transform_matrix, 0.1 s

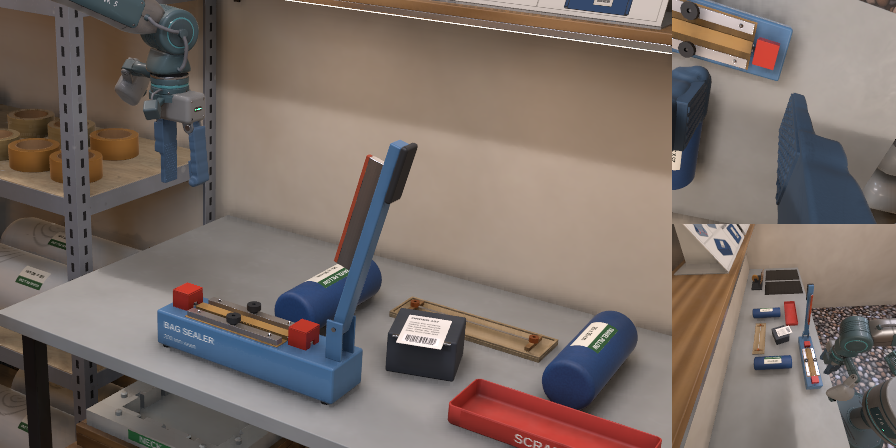R 442 -274 309, 1 -1 -100, 25 97 0, 50. Base. Camera -1103 -1044 854, 90 27 -34, 31 -95 4
matrix: -0.967 0.255 0.006 0.442 0.255 0.967 -0.007 -0.274 -0.007 -0.005 -1.000 0.309; gripper: 0.050
base: 0.000 0.000 0.000

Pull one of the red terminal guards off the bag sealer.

matrix: -0.967 0.255 0.007 0.443 0.255 0.967 -0.007 -0.275 -0.008 -0.005 -1.000 0.287
